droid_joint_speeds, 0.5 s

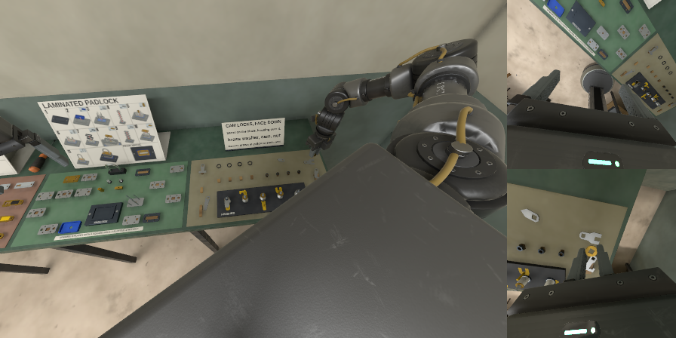R joints 79 75 -119 97 -51 -8 -64, 358 -560 77, 0 0 -100, -11 -99 0, 20. L joints 124 25 -121 96 -71 29 158, 549 228 406, 0 0 -100, 0 -100 0, 110. Torso joints 917. Head -36 58. Camera 106 -41 746, 43 -31 -85, -58 -81 0

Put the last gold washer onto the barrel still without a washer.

[-0.05, -0.11, -0.13, 0.75, -0.02, -0.55, 0.17, 0.89, 0.00, 0.00, 0.00, -0.01, 0.00, 0.01, 0.00, 0.00, -0.003, 0.00, 0.00]
